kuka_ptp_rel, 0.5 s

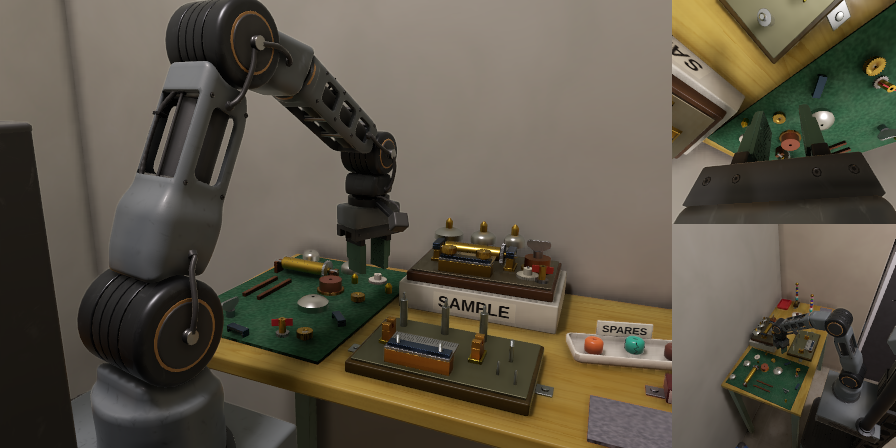R joints 8 17 106 0 57 -70, 484 -63 964, 0 0 -100, -88 47 0, 37. Torso joints 450. Base. Camera -324 -426 1261, 86 45 -25, 46 -89 -1

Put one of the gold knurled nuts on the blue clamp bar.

PTP_REL {A1 -5.09, A2 9.44, A3 -5.74, A4 0.14, A5 -3.73, A6 18.57}
